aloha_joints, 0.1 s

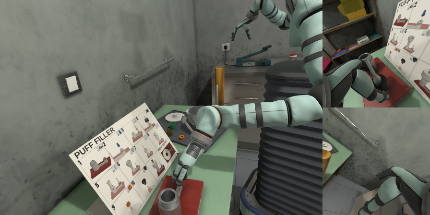R joints 41 63 -20 143 102 -129 112, 377 -223 398, 0 0 -100, 100 0 0, 81, tips 13 -10 103, 18 89 104, 3 90 105. L joints -20 29 20 95 15 -73 128, 239 629 77, 40 13 -91, 30 -95 0, 53, tips 13 -6 105, 18 -71 105, 3 -72 105. Torso joints 317. Base. Camera -59 957 489, 66 -65 -38, -73 -67 -13
[-0.353, 0.513, 0.354, 1.655, 0.264, -1.282, 2.236, 0.66, 0.013, -0.006, 0.105, 0.018, -0.071, 0.105, 0.003, -0.072, 0.105, 0.717, 1.107, -0.357, 2.492, 1.779, -2.252, 1.955, 1.00, 0.013, -0.010, 0.103, 0.018, 0.089, 0.104, 0.003, 0.090, 0.105, 0.317, 0.000, 0.000, 0.000]

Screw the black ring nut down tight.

[-0.378, 0.517, 0.361, 1.648, 0.249, -1.218, 2.238, 0.66, 0.013, -0.007, 0.105, 0.018, -0.072, 0.105, 0.003, -0.071, 0.105, 0.717, 1.108, -0.357, 2.493, 1.780, -2.253, 1.956, 1.00, 0.013, -0.010, 0.103, 0.018, 0.089, 0.104, 0.003, 0.090, 0.105, 0.317, 0.000, 0.000, 0.000]
